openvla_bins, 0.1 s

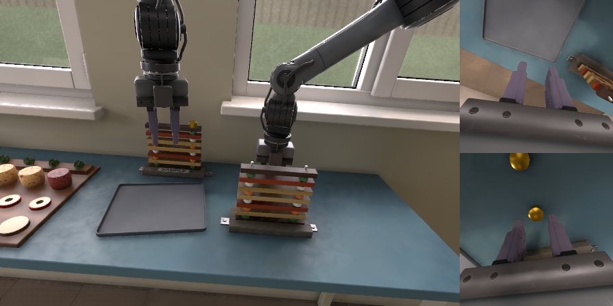R 115 84 687, -6 89 44, 99 9 -5, 36. L -138 -34 508, -6 89 44, 96 -7 28, 30. Base. Camera 429, 6 -89 -45

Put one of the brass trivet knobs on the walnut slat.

128 132 131 128 125 127 97 128 128 128 128 128 128 83 128 128 128
